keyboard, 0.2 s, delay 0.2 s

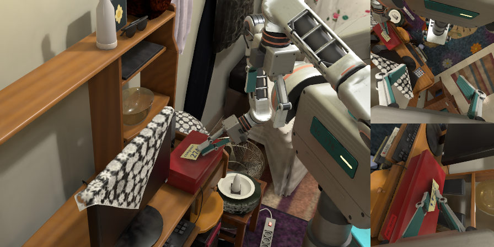R 137 1185 1456, -81 56 -20, -54 -83 -14, 18. L 224 629 940, 0 100 0, 32 0 -95, 144. Camera 1307, 3 59 81, 100 -5 0

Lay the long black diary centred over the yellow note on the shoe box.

R> d11 w3
